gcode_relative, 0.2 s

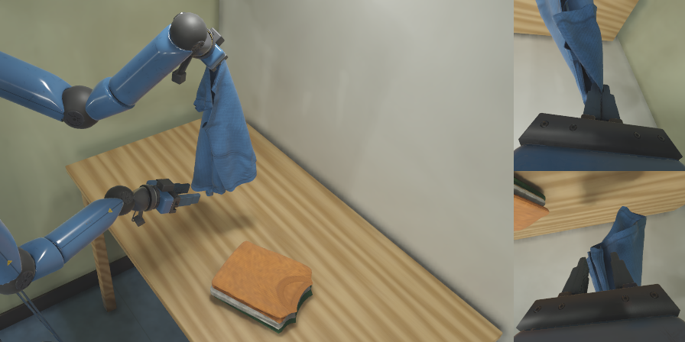R 613 32 1009, 90 20 -38, -21 98 0, 40. L 700 70 1390, 51 57 -65, -39 82 42, 6. Base. Camera 222 -1012 2016, 38 67 -64, 89 -45 6

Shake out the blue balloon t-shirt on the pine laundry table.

T1 G91 G1 X17.9 Y1.8 Z4.2 A0.4 B-1.5 C0.0 S40.4
T2 G91 G1 X0.0 Y0.0 Z0.0 A0.0 B0.0 C0.0 S4.9
